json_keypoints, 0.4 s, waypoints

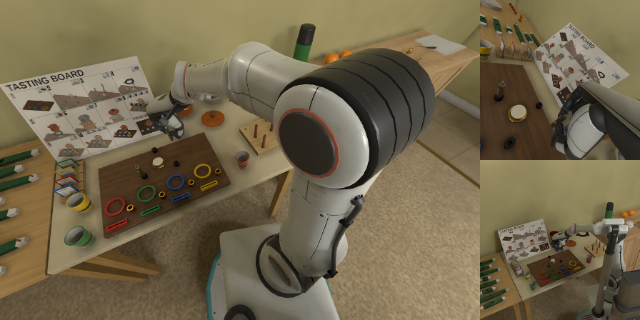R 540 323 87, 3 4 -100, 61 79 5, 0, tips 25 51 154, 26 80 156, 9 64 89, -15 61 80, -31 60 72. Base. Camera 12 145 614, 57 -10 -82, -17 -99 0
{"arm": {"points": [536.3, 317.6, 206.4, 533.9, 314.7, 86.1, 546.1, 330.5, 87.1], "thumb": [24.6, 50.9, 153.8], "index": [25.9, 79.5, 156.3], "middle": [9.4, 64.4, 88.8], "ring": [-14.5, 61.4, 79.6], "little": [-31.1, 59.6, 72.3]}, "base": [0.0, 0.0, 0.000]}

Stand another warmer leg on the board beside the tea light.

{"arm": {"points": [521.7, 390.0, 200.3, 520.9, 389.6, 79.9, 534.4, 404.3, 81.4], "thumb": [25.4, 56.0, 151.8], "index": [27.2, 75.4, 154.1], "middle": [9.4, 63.6, 89.5], "ring": [-14.9, 61.8, 79.2], "little": [-30.5, 59.5, 72.3]}, "base": [0.0, 0.1, 0.000]}
